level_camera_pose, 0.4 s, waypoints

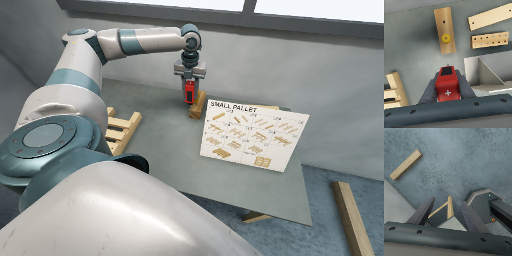R 655 450 -108, 0 100 0, -88 0 -48, 76. L -8 495 558, 0 100 0, 97 0 -24, 42. Base. Head 37 54. Camera 728, 0 81 59, 100 0 0
R664613223500600500412500452076 L498624390500600500597500476042 B500500500 E500500

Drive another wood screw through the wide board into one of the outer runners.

L534624394500600500597500476032
